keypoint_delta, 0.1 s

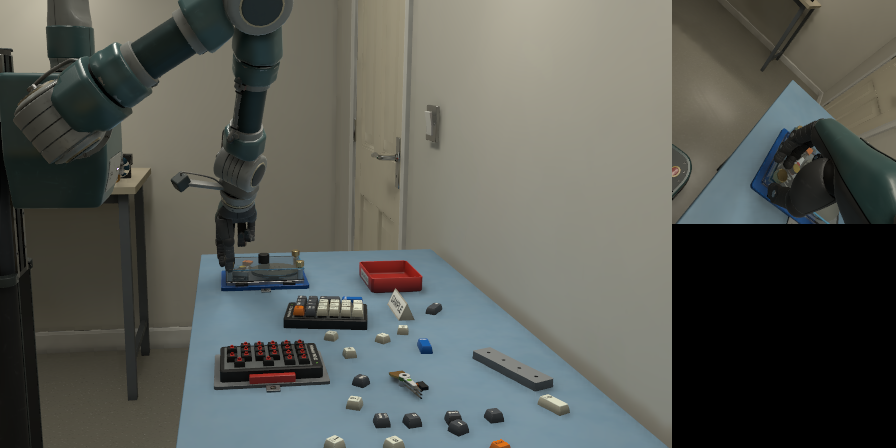R -201 344 1336, 0 100 0, -24 0 97, 24, tips 15 28 124, 24 67 126, 7 67 125, -10 41 66, -21 39 60. Base. Camera 1246, 0 20 98, 100 -1 0

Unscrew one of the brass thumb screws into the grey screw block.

R500498500501501495499501504t500500500i500500500m499500500r500499500l500500500 B500500500
